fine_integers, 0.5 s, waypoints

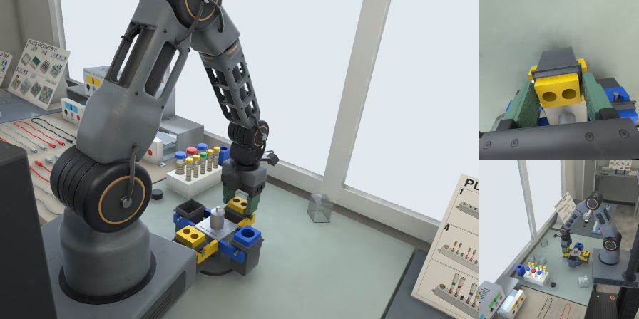R 402 -92 123, -1 0 -100, -19 -98 0, 59. Base. Camera -281 -369 591, 83 35 -43, 43 -90 9
40249,-9166,12276,31248,-3049,-99,5898,0,0,0

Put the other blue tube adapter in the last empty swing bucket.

40813,-8729,15217,31263,-3051,37,5893,8,0,0
